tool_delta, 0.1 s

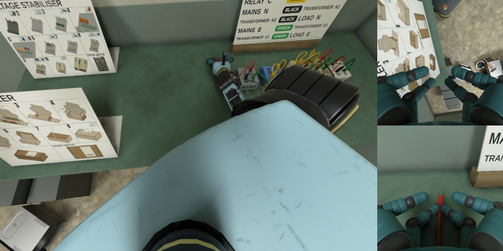R 156 569 619, -7 28 96, 100 0 7, 33, tips 19 -24 109, 19 24 109, -19 9 128, -19 -9 130. L -515 270 41, 0 100 0, -14 0 -99, 32, tips 19 24 109, 19 -24 109, -19 -17 131, -19 17 131. Base. Head -40 68. Camera 595, 0 93 38, 100 0 0

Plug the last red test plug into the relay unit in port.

R506501499501498500499i500500500m500490495r499510495 L500500500500500500499t500500500i500500500m500501500r500499500 B500500500
